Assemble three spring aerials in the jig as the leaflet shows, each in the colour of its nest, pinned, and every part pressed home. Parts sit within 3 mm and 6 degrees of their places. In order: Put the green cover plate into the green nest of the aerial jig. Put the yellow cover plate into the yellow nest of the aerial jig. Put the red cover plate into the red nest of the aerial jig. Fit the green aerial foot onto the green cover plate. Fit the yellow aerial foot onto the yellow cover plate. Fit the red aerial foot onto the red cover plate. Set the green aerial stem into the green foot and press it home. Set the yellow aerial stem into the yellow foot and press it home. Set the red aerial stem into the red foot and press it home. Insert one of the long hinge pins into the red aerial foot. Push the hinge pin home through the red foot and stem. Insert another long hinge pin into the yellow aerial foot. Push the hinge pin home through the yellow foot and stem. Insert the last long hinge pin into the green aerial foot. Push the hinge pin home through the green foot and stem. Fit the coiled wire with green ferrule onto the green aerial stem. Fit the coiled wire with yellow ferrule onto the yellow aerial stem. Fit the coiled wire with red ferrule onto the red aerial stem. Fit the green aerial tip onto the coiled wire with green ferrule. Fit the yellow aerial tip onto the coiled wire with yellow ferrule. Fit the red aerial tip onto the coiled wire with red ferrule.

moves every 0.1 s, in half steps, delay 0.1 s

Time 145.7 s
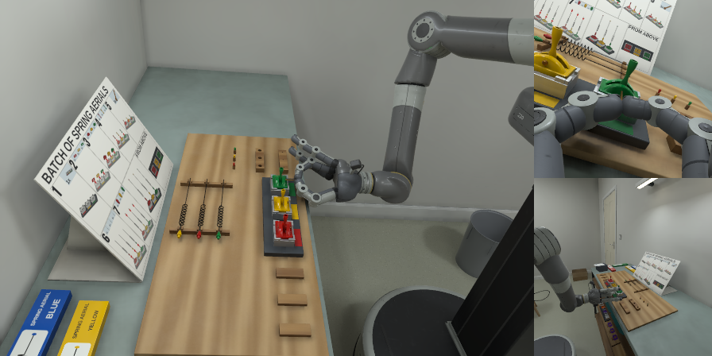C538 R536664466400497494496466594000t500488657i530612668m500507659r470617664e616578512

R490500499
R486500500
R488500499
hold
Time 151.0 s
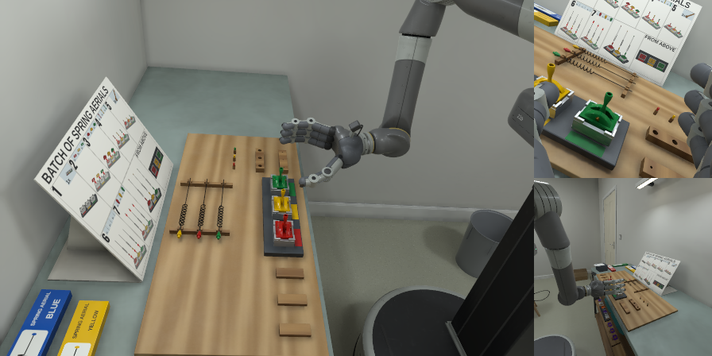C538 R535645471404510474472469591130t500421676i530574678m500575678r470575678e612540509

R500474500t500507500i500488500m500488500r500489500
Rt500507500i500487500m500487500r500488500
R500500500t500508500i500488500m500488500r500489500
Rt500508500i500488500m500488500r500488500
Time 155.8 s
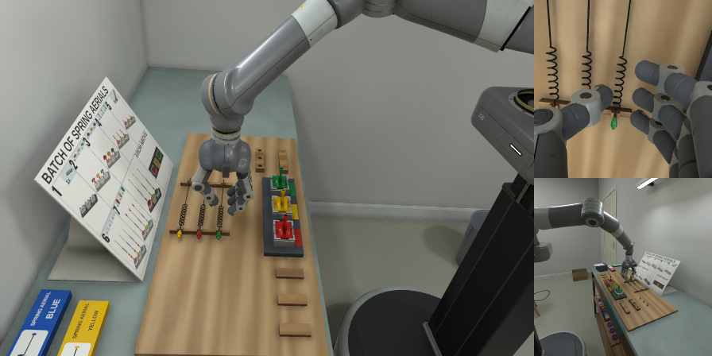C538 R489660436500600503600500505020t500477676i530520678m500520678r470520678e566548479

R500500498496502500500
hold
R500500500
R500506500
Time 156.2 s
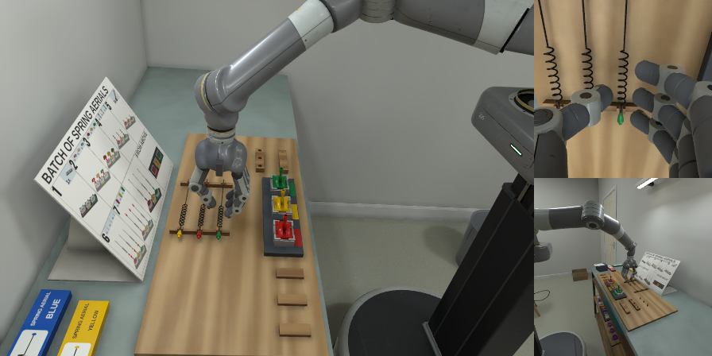C538 R489660435500600500600500502020t500477676i530520678m500520678r470520678e566548479

R502518500502500502500
R502530500
R500536500
R500534500
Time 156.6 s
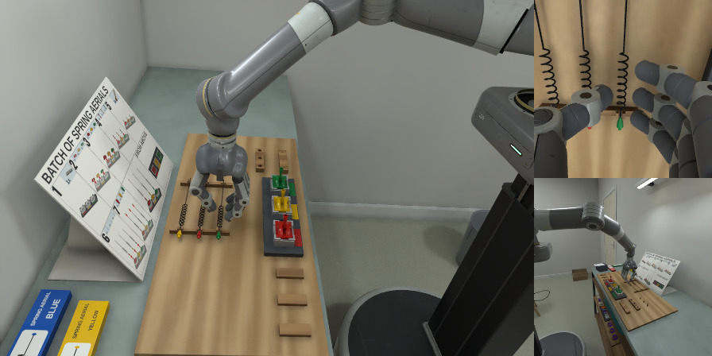C538 R489665435500600500600500502020t500477676i530520678m500520678r470520678e565551478

R502528500
R500518500
R500508500
hold
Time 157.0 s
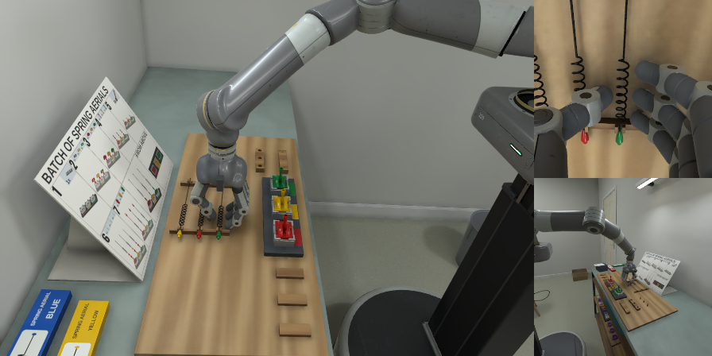C538 R489670435500600500600500502020t500477676i530520678m500520678r470520678e564554478

hold
Rt500505500i500495500m500495500r500495500
hold
Rt500505500i500495500m500495500r500494500
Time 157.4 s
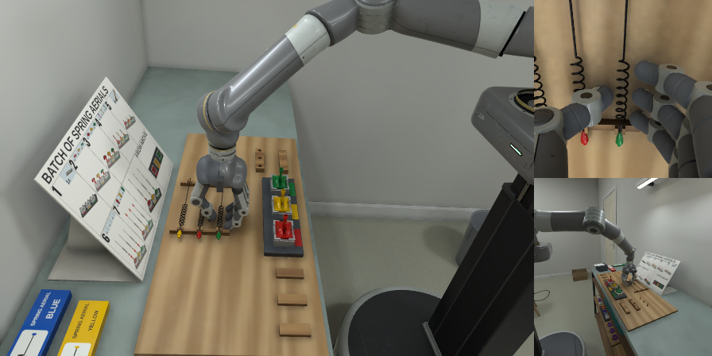C538 R489670435500600500600500502014t500480676i530517678m500517678r470517678e564554478

Rt500505500i500495500m500495500r500494500
Rt500501500i500495500m500495500r500494500
Rt500503499i500499499m500499499r500498499
Rt500514494i500494497m500494497r500493496
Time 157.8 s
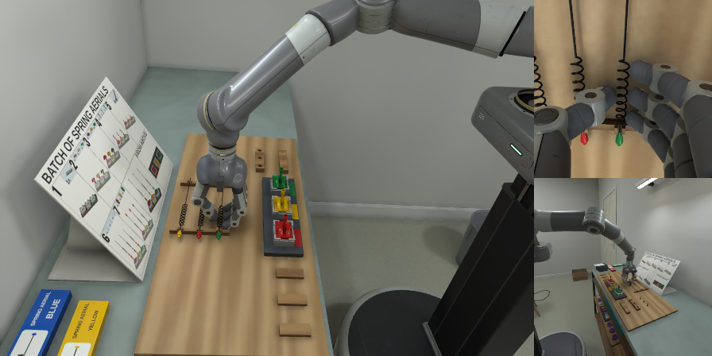C538 R489670435500600500600500502010t500481677i530514678m500514678r470514679e564554478

Rt500524488i500490495m500490495r500489494
Rt500528485i500486494m500486494r500486494
Rt500527486
Rt500526487r500485494
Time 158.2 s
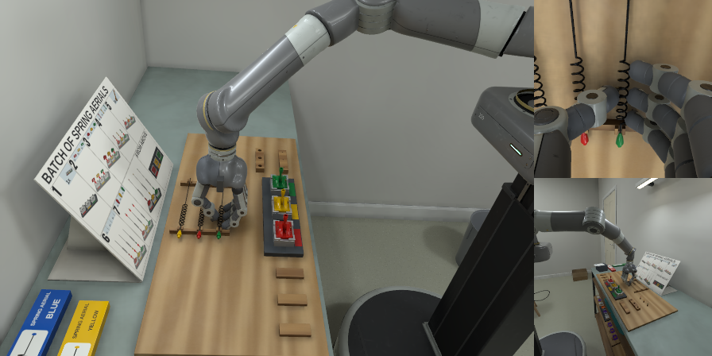C538 R489670435500600500600500502006t500484675i530514678m500514678r470514678e564554478

hold
hold
R500490500
R500478500
R500458500500498500500e509478511
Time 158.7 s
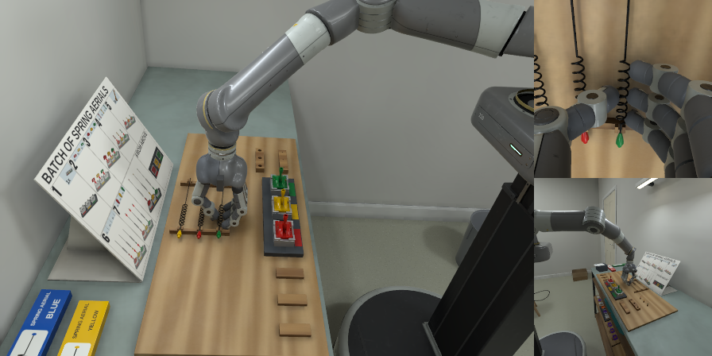C538 R489668435500600500600500502006t500484675i530514678m500514678r470514678e565552478

R504446504504496502500
R516444514517484504500
R529448523531468507500
R535454528539460510500
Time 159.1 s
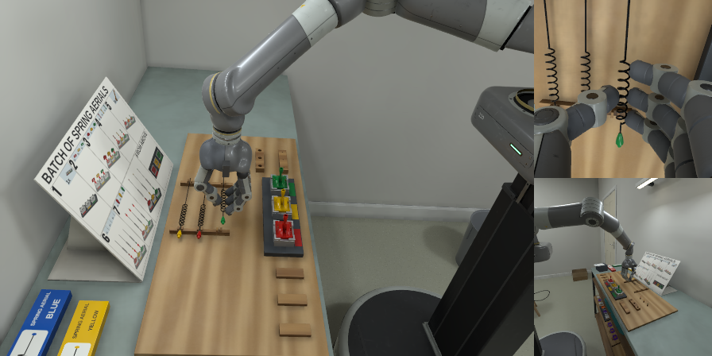C538 R492656438495599512599503515006t500484675i530514678m500514678r470514678e567540479

R538462532541458512500e513430487
R540466534541458512500e515436486
R540466534542460514500e515440486
R542466536540460518500e519442490
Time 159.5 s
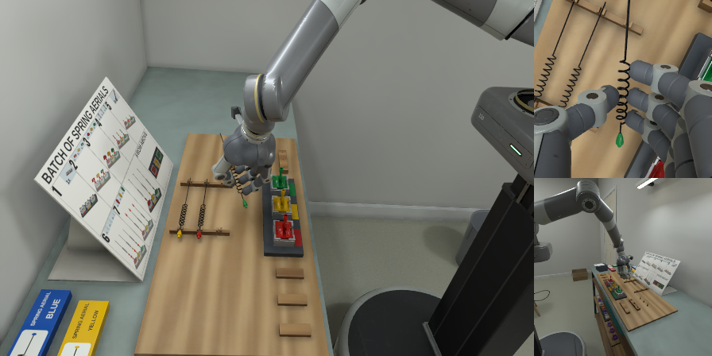C538 R500648446477590537588504547006t500484675i530514678m500514678r470514678e570525477

R542468536539458522500e524444495
R542468538535458526500e524456503
R540468538531460529500e526468513
R538470538529460529500e522482520
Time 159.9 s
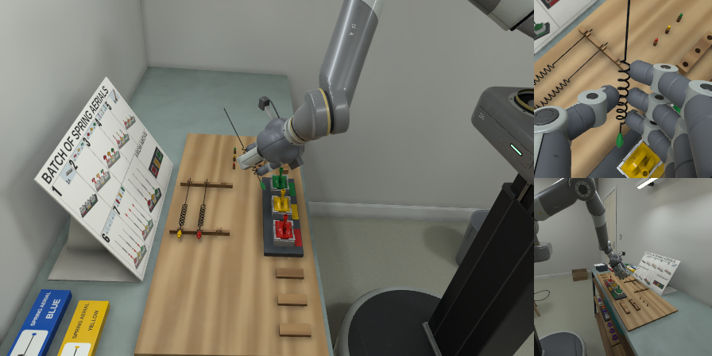C538 R509641455447571546568503573006t500484675i530514678m500514678r470514678e576516478

R536472534529462529500e516496522
R529476527523470524500e515506527
R520484520516478516500e510508521
R509492511509488509500
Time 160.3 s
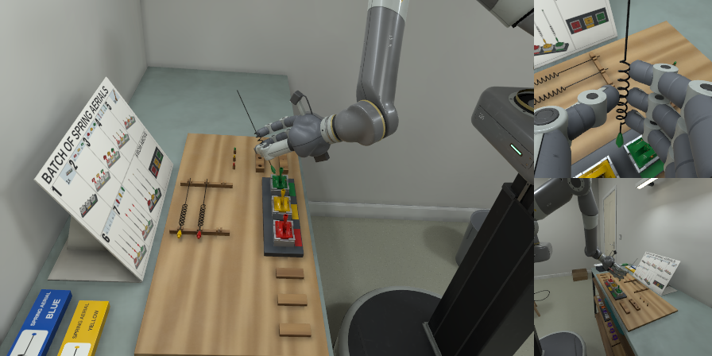C538 R515635461425552541548501587006t500484675i530514678m500514678r470514678e580515483

hold
hold
hold
R510502515500502502500
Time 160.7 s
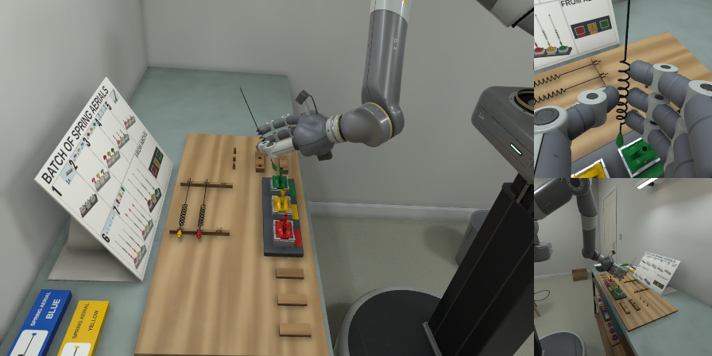C538 R515635461424550541547500588006t500484675i530514678m500514678r470514678e580515483

R519506528
R522506534502502502500
R519506532502502502500
R512510521
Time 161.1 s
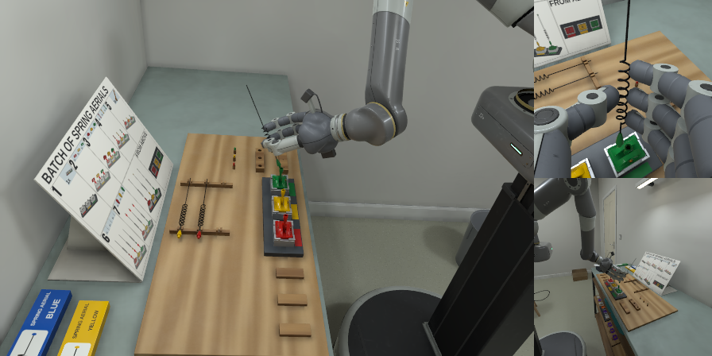C538 R519636467424549542548500588006t500484675i530514678m500514678r470514678e582516487

R507514509
R502512502
R500508500
R498504500
